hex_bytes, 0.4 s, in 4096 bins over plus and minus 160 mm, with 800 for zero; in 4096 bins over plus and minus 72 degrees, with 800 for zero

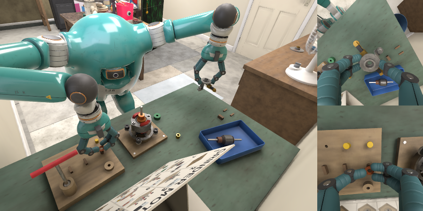R -149 482 342, 5 100 3, 77 -5 63, 8, tips 0 -16 130, 12 9 131, -12 10 131. L 216 368 606, -1 100 -1, 100 1 -3, 35, tips 0 26 145, 12 -25 146, -12 -27 146. Base. Camera 526, 4 65 76, 100 -7 0

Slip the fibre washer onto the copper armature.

7B9A0B506800800800FFF800800800800800800800800800800800800800800800D73800800800800800800800800800800800800
